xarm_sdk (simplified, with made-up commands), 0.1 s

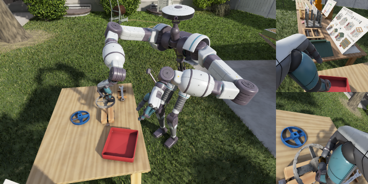R 779 3 1063, 0 0 -100, 26 -96 0, 6, tips 24 39 133, 26 75 136, 9 54 93. L 757 361 1168, 55 -34 -77, -52 -86 1, 34, tips 21 -20 153, 22 -95 154, 8 -54 93. Base. Camera 1174 859 1786, -51 -63 -59, -78 62 1
right.set_servo_cartesian([779.3, 2.9, 1063.0, -179.9, 0.1, 15.4])
right.set_gripper_position(40)
right.move_thumb(24.4, 38.7, 133.4)
right.move_index(26.4, 75.1, 135.9)
right.move_middle(8.8, 54.3, 92.6)
left.set_servo_cartesian([757.4, 361.0, 1168.5, 179.5, -39.9, -30.7])
left.set_gripper_position(242)
left.move_thumb(21.4, -20.3, 153.3)
left.move_index(21.8, -94.7, 154.5)
left.move_middle(8.5, -54.4, 93.4)
base.move(0.0, 0.0, 0.0)

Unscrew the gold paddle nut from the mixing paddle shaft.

right.set_servo_cartesian([779.3, 2.9, 1063.0, -179.9, 0.1, 23.9])
right.set_gripper_position(27)
right.move_thumb(24.4, 38.7, 132.4)
right.move_index(26.5, 73.0, 134.9)
right.move_middle(8.8, 54.4, 92.0)
left.set_servo_cartesian([757.8, 361.2, 1168.1, 179.4, -39.9, -30.6])
left.move_thumb(21.7, -20.1, 153.3)
left.move_index(21.6, -95.0, 154.5)
left.move_middle(8.5, -54.4, 93.8)
base.move(0.0, 0.1, 0.0)
